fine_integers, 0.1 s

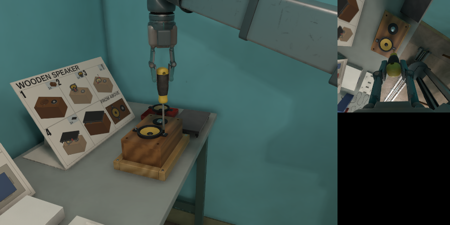R 702 -328 288, 4 -7 -100, -87 -50 0, 32. Base. Camera 438 286 466, 34 -85 -40, -93 -37 -1
70249,-32830,28807,26810,-15522,1150,3217,0,0,0

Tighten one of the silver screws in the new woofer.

70267,-32899,28513,20468,-22987,886,126,5,20,0
